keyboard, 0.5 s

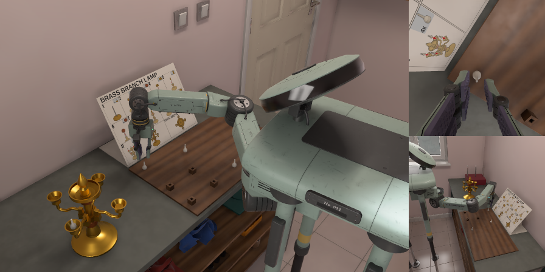R -220 999 1240, 0 100 0, 99 0 -11, 22. Base. Camera 1903, 1 59 81, 100 -2 0

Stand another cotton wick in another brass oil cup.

> f29
